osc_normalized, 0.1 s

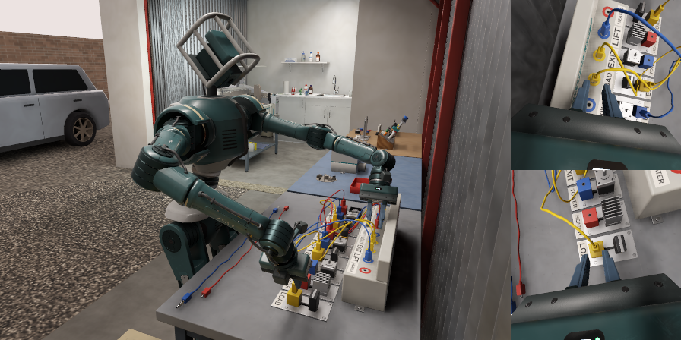R 454 -349 82, 0 55 -83, 100 0 0, 24. L 609 -25 134, 2 -55 -83, -100 -2 -1, 24. Base. Camera 695 -1114 603, -39 88 -28, 91 41 1

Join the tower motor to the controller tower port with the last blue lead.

[-0.040, -0.035, 0.071, -0.095, 0.002, -0.003, 0.57, -0.081, 0.081, 0.059, 0.064, 0.000, 0.000, 0.57, 0.000, 0.000, 0.000]
